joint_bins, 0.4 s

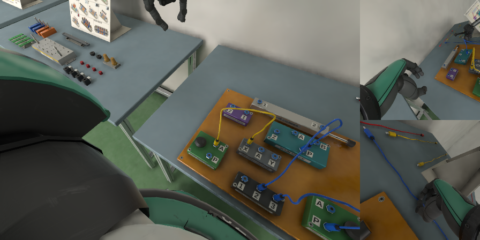R joints 76 53 -98 84 43 -78 113, 541 -387 796, 0 0 -100, 39 -92 0, 0, tips 17 39 107, 19 52 108, 6 44 68, -10 40 60, -21 39 54. L joints 56 103 -39 117 128 -50 -19, 430 310 1134, 12 -28 -95, -81 52 -26, 31, tips 15 -24 124, 24 -70 126, 6 -70 126, -10 -40 66, -21 -39 60. Torso joints 275. Base. Head 35 52. Camera 99 43 1317, 43 35 -83, 57 -82 -5

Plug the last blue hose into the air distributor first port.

135 136 133 141 131 118 121 0 128 128 128 128 128 128 128 128 126 128 129 126 128 128 127 128 128 128 128 128 128 128 81 128 128 128 128 128 128 128 128 128 128 128 128 128 128 128 128 128 128 128 128 128
